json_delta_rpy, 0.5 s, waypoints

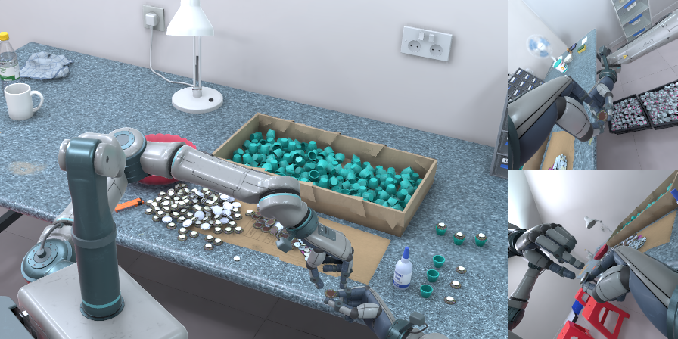R 525 -54 136, -74 66 9, 67 74 8, 0, tips 21 39 122, 21 54 121, 6 30 92, -9 26 81, -17 28 72. L 523 -53 181, 2 -2 -100, -74 68 -3, 13, tips 15 -25 122, 15 -70 123, 6 -36 86, -8 -31 78, -18 -32 70. Camera -365 -839 1186, 55 64 -53, 77 -64 2

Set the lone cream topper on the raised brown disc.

{"right": {"position": {"x": 0.1, "y": -0.1, "z": 0.0}, "thumb": {"thumb_x": -0.2, "thumb_y": 0.1, "thumb_z": 0.0}, "index": {"index_x": 0.2, "index_y": 0.4, "index_z": -0.5}, "middle": {"middle_x": 0.1, "middle_y": -0.5, "middle_z": -0.9}, "ring": {"ring_x": -0.2, "ring_y": -0.2, "ring_z": -0.6}, "little": {"little_x": 1.0, "little_y": 0.3, "little_z": 0.3}}, "left": {"position": {"x": -0.4, "y": 0.1, "z": 15.6}, "rotation": {"roll": 0.5, "pitch": 0.2, "yaw": 0.0}, "thumb": {"thumb_x": -0.1, "thumb_y": -0.1, "thumb_z": 0.0}, "index": {"index_x": -0.1, "index_y": -0.1, "index_z": 0.5}, "middle": {"middle_x": 0.0, "middle_y": -0.1, "middle_z": -0.5}, "ring": {"ring_x": 0.0, "ring_y": 0.0, "ring_z": -0.1}, "little": {"little_x": 0.3, "little_y": -0.2, "little_z": 0.3}}}
